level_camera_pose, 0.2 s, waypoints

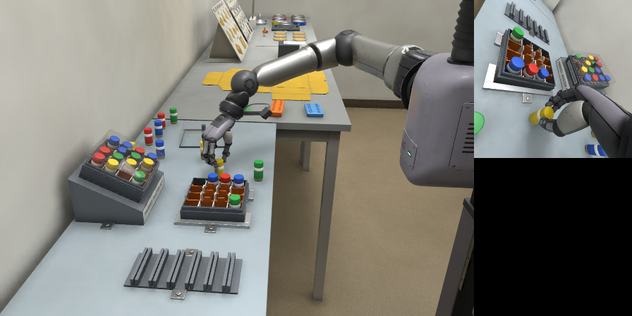R -47 482 986, 1 100 0, -77 1 -64, 17, tips 13 24 104, 20 55 105, 5 54 105, -9 34 53. Base. Camera 533, 0 43 90, 100 0 0
R488620496501600500423501436017t500500500i500500500m500500500r500500500 B500500500

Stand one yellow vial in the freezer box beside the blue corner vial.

R488617496501600500423501436002t501510498i500495499m500494499r500500499
